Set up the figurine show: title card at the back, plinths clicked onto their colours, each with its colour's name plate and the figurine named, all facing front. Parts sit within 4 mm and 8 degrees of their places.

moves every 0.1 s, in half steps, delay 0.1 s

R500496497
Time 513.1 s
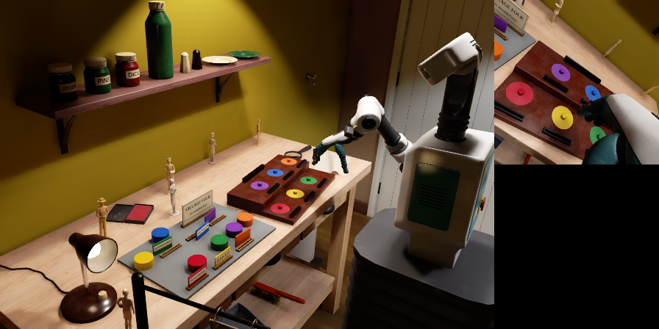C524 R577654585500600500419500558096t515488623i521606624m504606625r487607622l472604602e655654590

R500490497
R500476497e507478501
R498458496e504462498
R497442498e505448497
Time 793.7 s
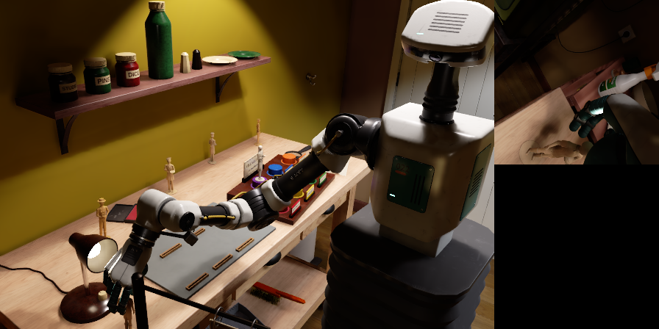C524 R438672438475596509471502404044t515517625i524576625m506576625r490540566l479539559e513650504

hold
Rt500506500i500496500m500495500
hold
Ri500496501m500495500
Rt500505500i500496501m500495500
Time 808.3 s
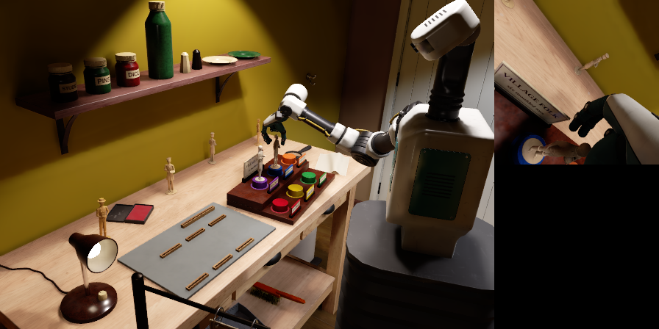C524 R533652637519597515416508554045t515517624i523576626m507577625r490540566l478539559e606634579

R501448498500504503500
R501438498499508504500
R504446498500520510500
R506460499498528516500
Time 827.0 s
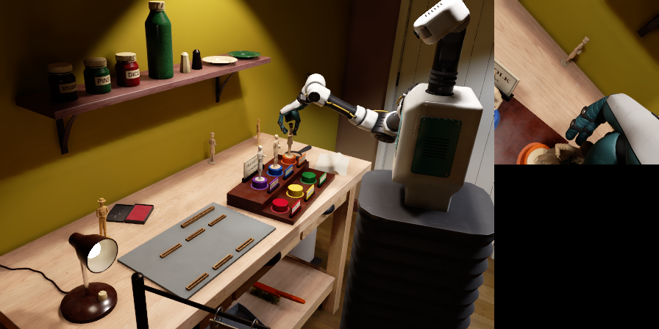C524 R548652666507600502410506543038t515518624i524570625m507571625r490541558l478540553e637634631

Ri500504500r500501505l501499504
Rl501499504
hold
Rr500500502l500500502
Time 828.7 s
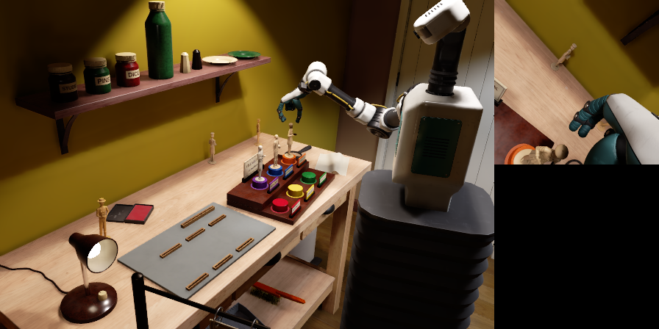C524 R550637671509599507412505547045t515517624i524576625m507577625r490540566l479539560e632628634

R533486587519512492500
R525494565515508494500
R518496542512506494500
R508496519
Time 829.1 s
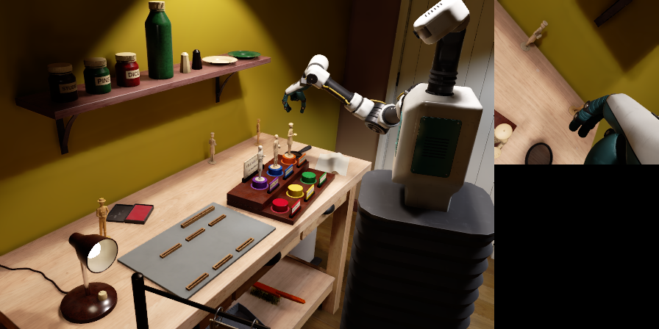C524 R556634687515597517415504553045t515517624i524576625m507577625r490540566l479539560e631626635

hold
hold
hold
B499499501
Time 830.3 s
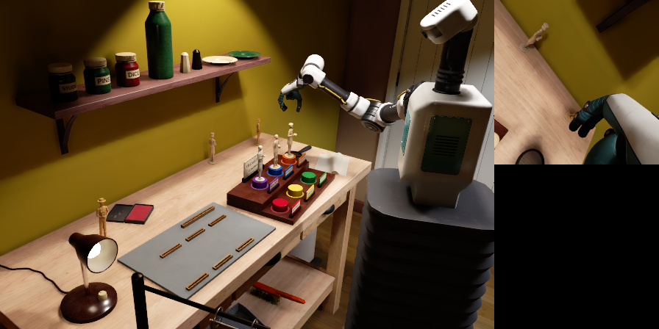C524 R549634687514597520411504546045t515517624i524576625m507577625r490540566l479539560e627626642

B481476541
B480472545
B478471548
B477470550
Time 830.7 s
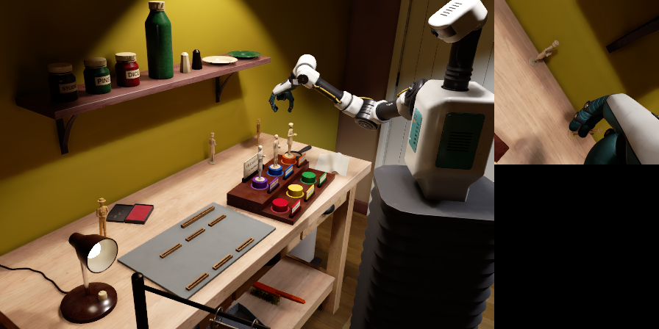C524 R539634685512597522406504535045t515517624i524576625m507577625r490540566l479539560e623626649

B476468554
B475465556
B474465557
B474464558
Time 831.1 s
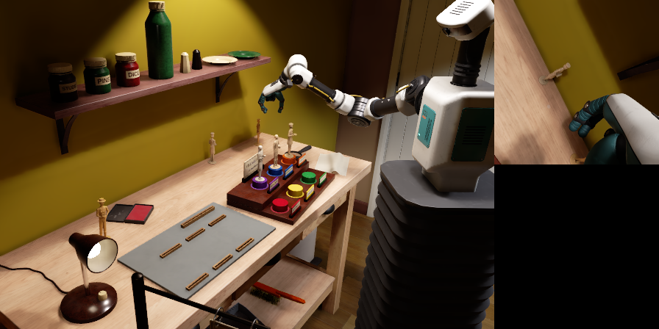C524 R528634679508597523402504519045t515517624i524576625m507577625r490540566l479539560e615626658

B473464560
B473464560
B473463561
B474463560
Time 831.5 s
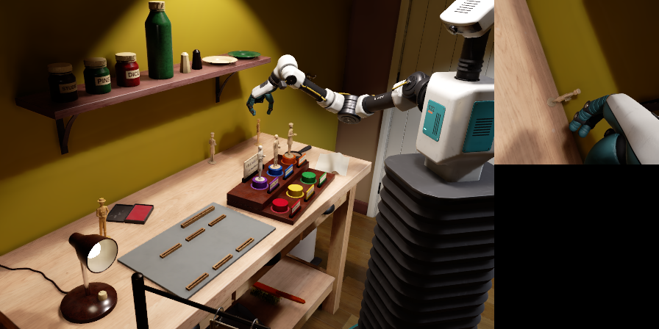C524 R516634672504597524400504502045t515517624i524576625m507577625r490540566l479539560e606626665

B473464559
B474465558
B475465557
B476467554
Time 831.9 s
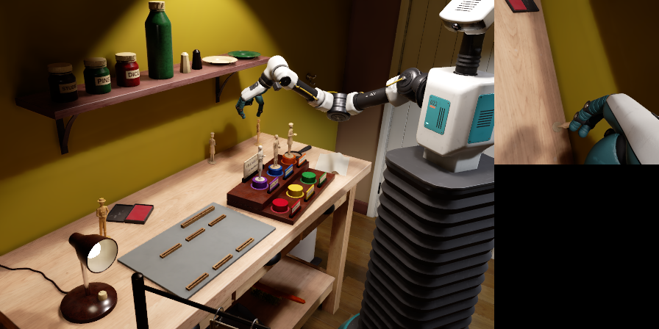C524 R506634662500597525401504484045t515517624i524576625m507577625r490540566l479539560e595626671

B476468552
B478471549
B479472547
B481475542
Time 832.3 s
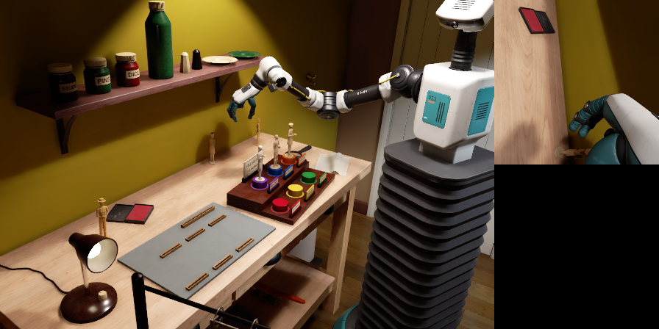C524 R498634652496597524405504470045t515517624i524576625m507577625r490540566l479539560e586626675

B482476539
B484479535
B485481531
B487484527
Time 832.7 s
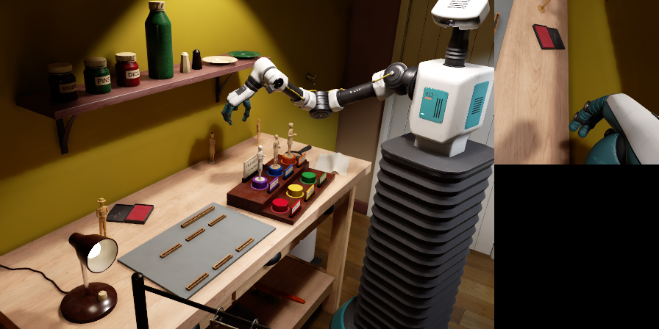C524 R494634644493597524409504459045t515517624i524576625m507577625r490540566l479539560e578626677

B490488522
R502496497 B492490517
B495493512
B497496507
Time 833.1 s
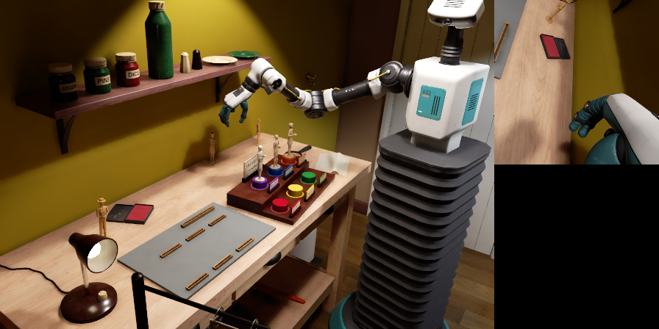C524 R492634640492597523411504454045t515517624i524576625m507577625r490540566l479539560e575626677

hold
hold
hold
R495506516502502501500
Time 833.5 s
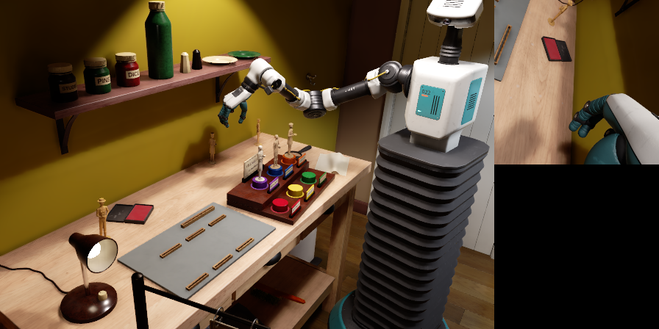C524 R491634639492597523412504453045t515517624i524576625m507577625r490540566l479539560e575626677

R484516536503502502500
R473530563506504505500
R465540580509506507500
R462548590511508506500
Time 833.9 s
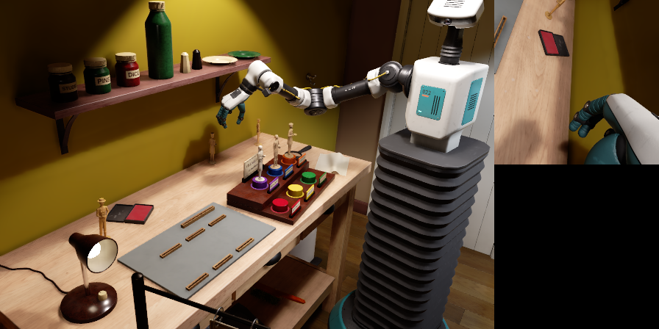C524 R487639647490596526411503455045t515517624i524576625m507577625r490540566l479539560e577623685

R460548593511508506500
R459548595512506507500
R459548595511506509500
R463546586511506509500
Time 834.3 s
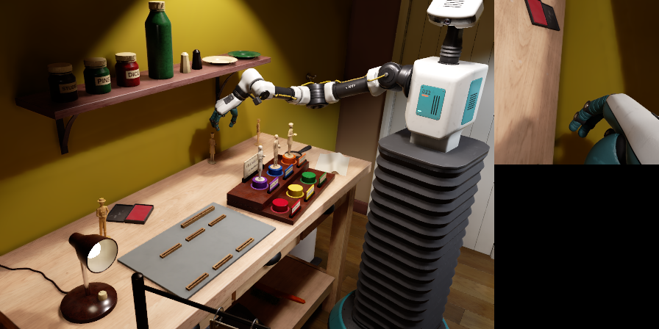C524 R479649666488593534409503459045t515517624i524576625m507577625r490540566l479539560e579620690

R468540576509506507500
R477530555508504503500
R486518537506502502500
R495506516503502502500
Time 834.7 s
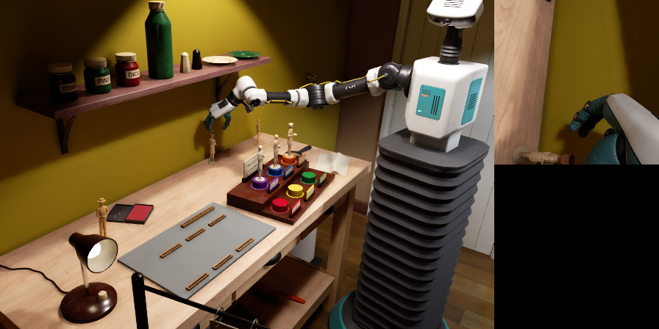C524 R473656680487591539407502463045t515517624i524576625m507577625r490540566l479539560e579622688

R501500506
hold
hold
hold
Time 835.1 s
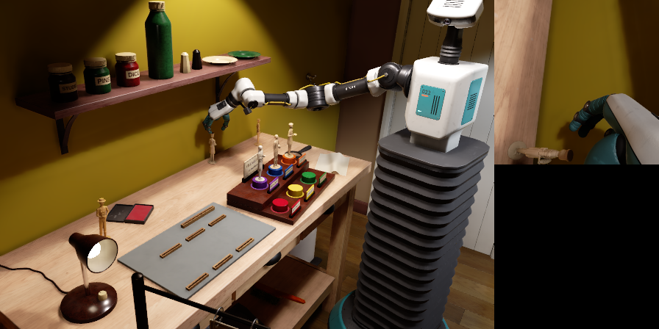C524 R472657681486591540407501463045t515517624i524576625m507577625r490540566l479539560e579623688

R504500501500494500500
R506506502500486500500
R508512506500474500500
R508518509500468500500
R504522514500462500500
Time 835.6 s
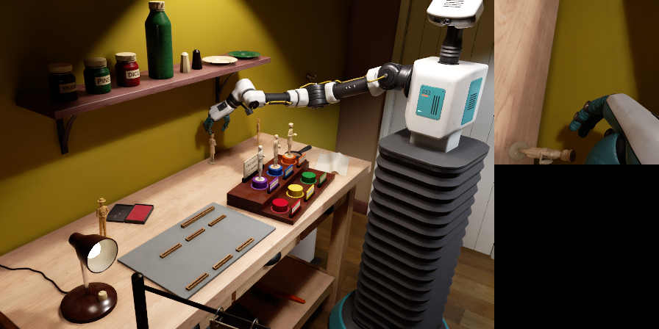C524 R472660682482591538412502453045t515517624i524576625m507577625r490540566l479539560e581619694

R500522513500462500500
R497522513500460500500
R494524513500464500500
R489532517500474500500
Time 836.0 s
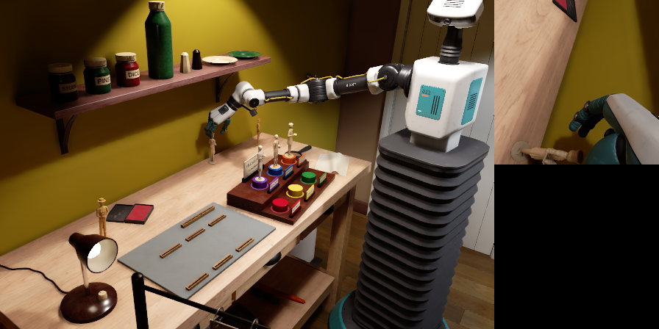C524 R471665685473591533426502432045t515517624i524576625m507577625r490540566l479539560e581617694

R485542519500486500500
R488538516
R493526509
R499510504
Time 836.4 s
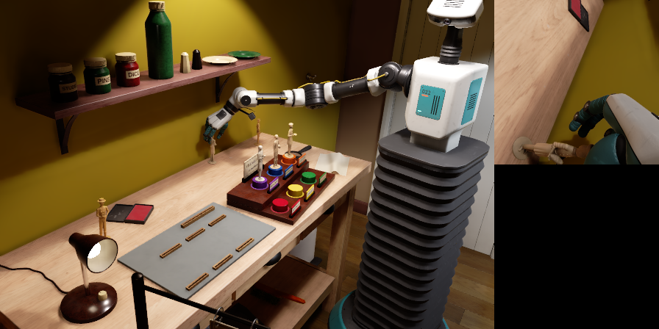C524 R468672688470591529433502426045t515517624i524576625m507577625r490540566l479539560e576621685

hold
hold
hold
hold
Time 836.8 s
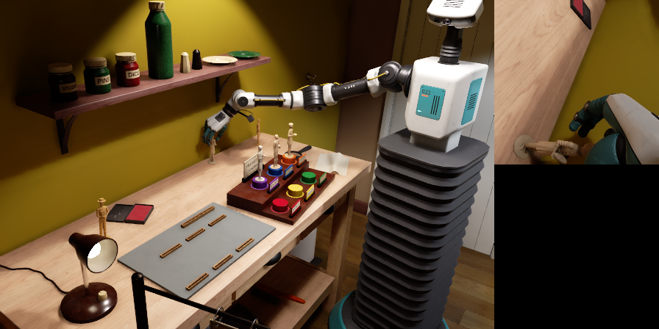C524 R467674689470591530433502426045t515517624i524576625m507577625r490540566l479539560e576622684

hold
R508494499
hold
hold
hold
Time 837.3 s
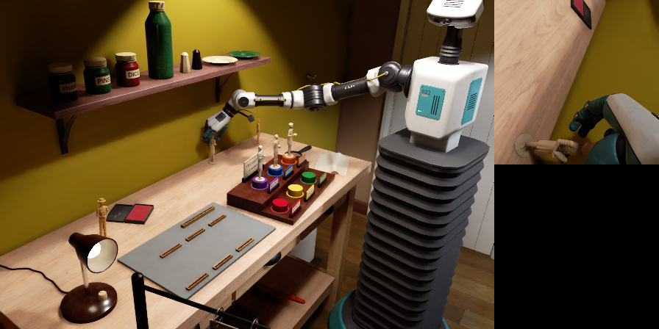C524 R467673689470590530433502426045t515517624i524576625m507577625r490540566l479539560e576622685

hold
Rt500505500i500495500m500495500
hold
Ri500495500m500495500
Rt500503500i500495500m500495500
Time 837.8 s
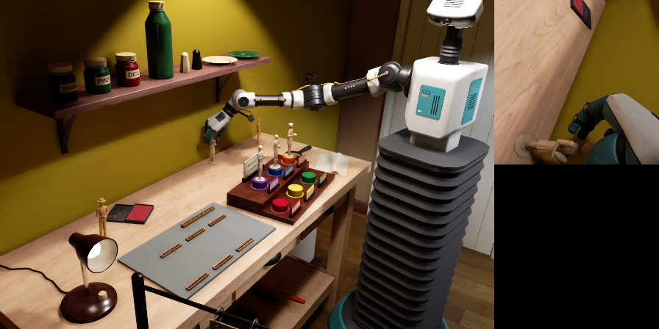C524 R467673689470591530433502426036t515521624i524572625m507572625r490540566l479539560e576622685

Rt500503500i500496500m500495500
Ri500495500m500495500
Rt500503500i500495500m500495500
Rt500503500i500495500m500495500
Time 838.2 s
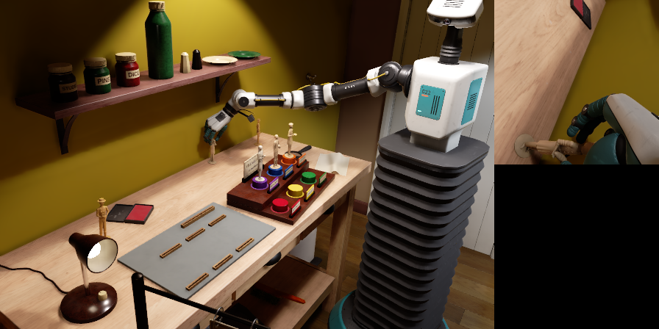C524 R467673689470591530433502426027t515524624i524566625m507566625r490540566l479539560e576622685

Rt500503500i500495500m500495500
Rt500503500i500495500m500495500
Rt499503500i500495500m500495500
Rt499504500i500495500m500495500
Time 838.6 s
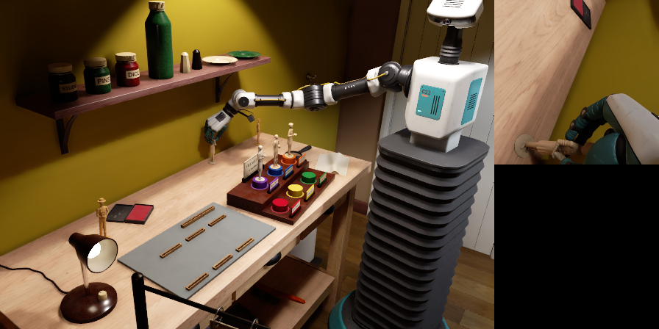C524 R467673689470591530433502426017t515527624i524560625m507560625r490540566l479539560e576622685

Rt500504500i500495500m500495500
Rt500504500i500495500m500495500
Rt500504500i500495500m500495500
Rt500501500i499499500m500499500
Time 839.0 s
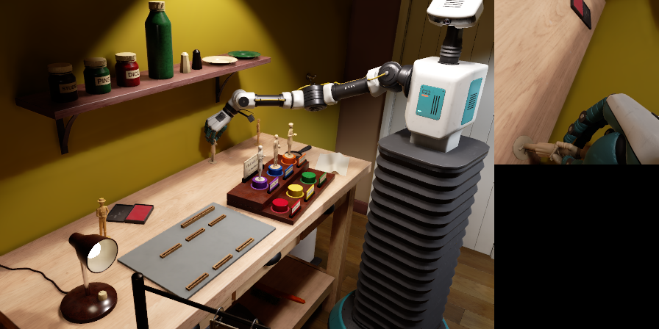C524 R467673689470591530433502426010t515530624i524555626m507555626r490540566l479539560e576622685

Rt501507498i499498498m499498498r500500499l500500499
Rt501512497i499496498m499496497r500500497l501500497
Rt501513496i499494498m499494497
Rt501513497i498493498m500493497r500500497l501501497
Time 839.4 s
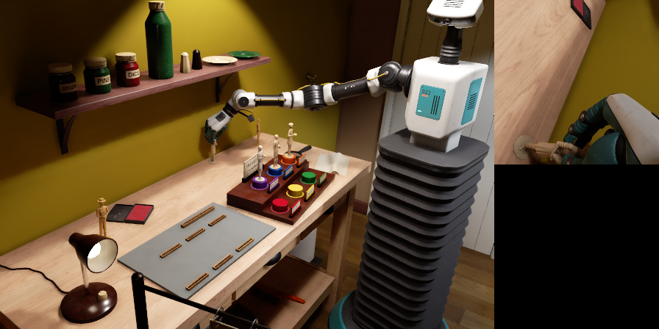C524 R467673689470591530433502426008t515532624i524555625m506555625r490540564l479539557e576622685

Rr500500497l501500497
Rr500500497l500500498
Rr500500497l500500498
hold
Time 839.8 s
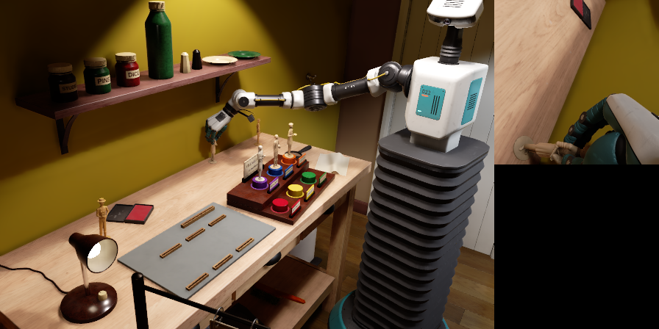C524 R467673689470591530433502426008t515532624i523554626m507555625r490540559l479540554e576622685

Rt501513496r500501497l500501498
hold
hold
Rr499501499l500501498
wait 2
Rr500501499
hold
R507490498
R505480497
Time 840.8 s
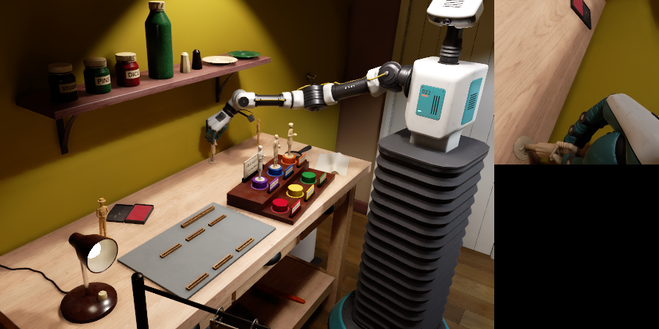C524 R468673689470591530433502426007t515532624i523554626m507555625r490542556l478541551e577622686

R507462488500506500500
R513446467500514500500
R521434445500522500500
R528426425499528502500
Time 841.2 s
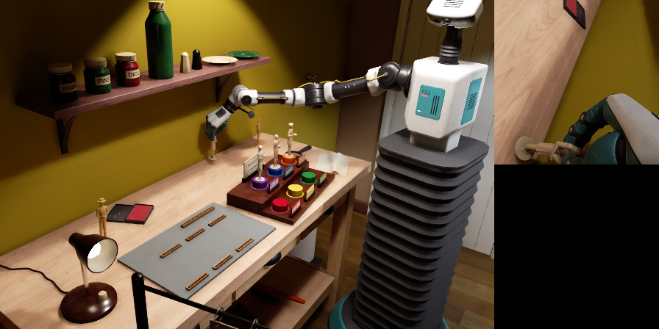C524 R469665684473591532427502431007t515532624i523554626m507555625r490542556l478541551e579620691

R528424415499534502500
R528426410500536500500
R526428409500536500500
R526430409500534500500
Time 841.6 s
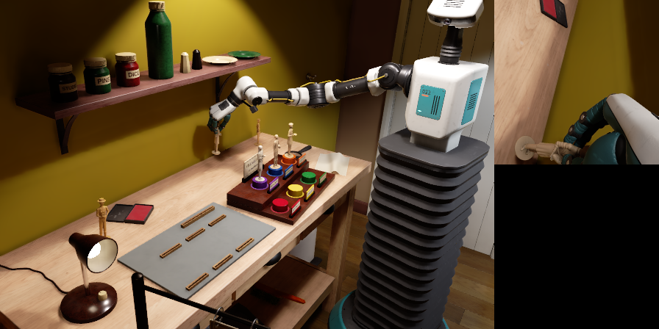C524 R474652667480591537414502449007t515532624i523554626m507555625r490542556l478541551e578623687

R526430411500534500500
R526428411500534500500
R526428411500534500500
R528428410501534498500
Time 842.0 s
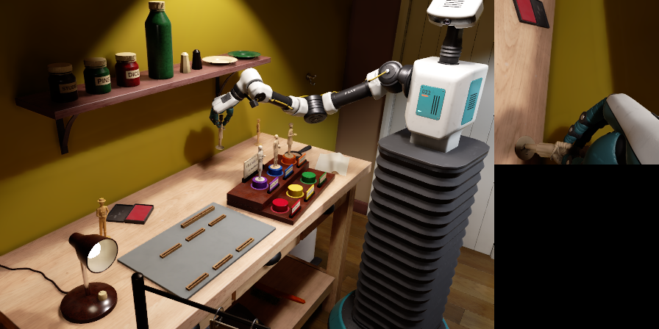C524 R479638651488591540405501470007t515532624i523554626m507555625r490542556l478541551e573631665

R528430413501534498500
R528430413503534500500
R528428413503534500500
R528428413502534501500
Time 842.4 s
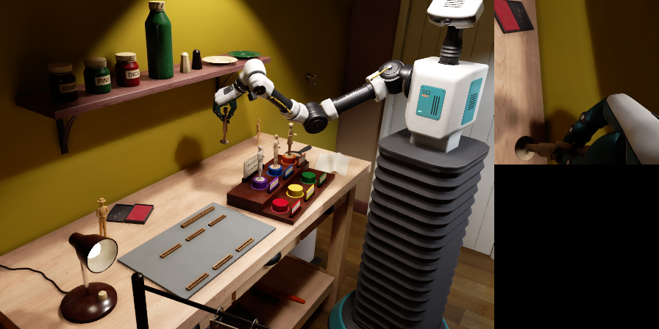C524 R484625634498591542400502492007t515532624i523554626m507555625r490542556l478541551e569628637

R526430419500532500500
R524438427500528500500
R520448442500524500500
R515462458503518500500
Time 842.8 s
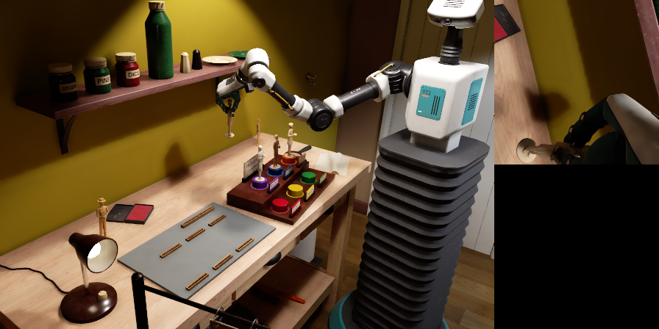C524 R489614619506591541401501512007t515532624i523554626m507555625r490542556l478541551e569617618

R511476476
R506488489500504500500
hold
Rt500510497i500495498r500501499l500501500
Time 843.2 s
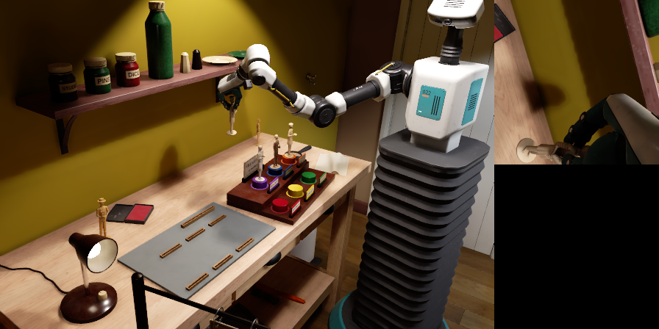C524 R489611616508591542401502517007t515532624i523554626m507555625r490542556l478541551e569613614

Rt500508498i500496499m499495498
R506496499
Rt500509497i499497499
B497501501
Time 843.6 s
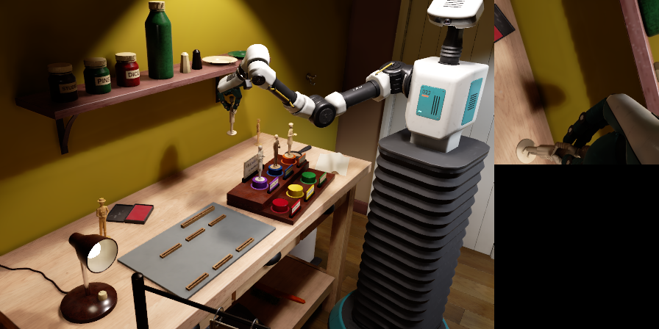C524 R490611616508591541401502517007t515532624i524554626m506555626r490543556l478542551e569613614

B488505504
B475511508
B463518511
Rt500510497i499496498m500494497 B453522514
